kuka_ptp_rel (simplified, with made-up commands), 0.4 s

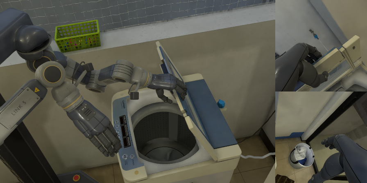R joints 0 108 -79 82 69 -98 79, 487 83 1288, 0 0 -100, 100 0 0, 96, tips 15 -12 123, 21 106 124, 4 106 125, -13 107 122, -28 104 102. L joints 61 41 -51 108 2 -81 34, 538 424 1162, 32 22 -92, -76 -52 -39, 32, tips 16 -28 122, 21 -74 124, 4 -77 124, -12 -76 122, -27 -78 109. Torso joints 726. Camera 876 -195 1929, -45 54 -71, 82 57 -8

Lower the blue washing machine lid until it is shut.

R: PTP_REL {A1 -0.06, A2 0.01, A3 -0.01, A4 -0.19, A5 0.00, A6 0.02, A7 -0.12}
L: PTP_REL {A1 11.23, A2 -22.75, A3 -12.91, A4 10.27, A5 -16.41, A6 8.67, A7 -2.90}
L: GRIP(26.1)
L: SET_thumb({thumb_x -0.9, thumb_y 0.9, thumb_z 1.8})
L: SET_index({index_x 0.0, index_y 4.1, index_z 1.6})
L: SET_middle({middle_x 0.0, middle_y 5.8, middle_z 1.2})
L: SET_ring({ring_x 0.0, ring_y 5.8, ring_z 0.0})
L: SET_little({little_x 0.1, little_y 6.8, little_z 0.0})
